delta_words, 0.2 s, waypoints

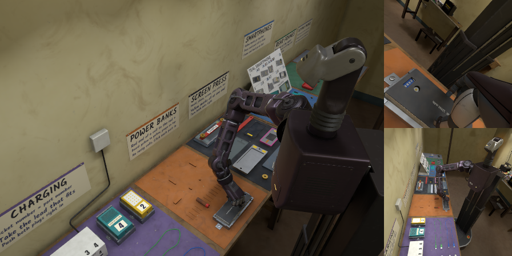R 197 1009 783, 0 100 0, 77 0 -64, 26, tips 13 13 104, 12 65 105, 6 37 62, -8 34 55, -18 33 49. Base. Camera 1885, 1 62 79, 100 -2 0

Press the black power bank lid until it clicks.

R down 4 close 1t500500500i500500500m500500501r500500500l500500499 B500500500
